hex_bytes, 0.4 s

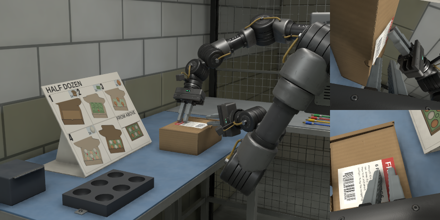R 66 362 1581, -29 81 -51, -88 -1 48, 13. L 163 352 1519, -58 20 79, -19 -98 11, 12. Base. Camera 1308, 0 20 98, 100 0 0

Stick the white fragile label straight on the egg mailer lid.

878771762800800800E209A28F36DB81467A83FE39800800800
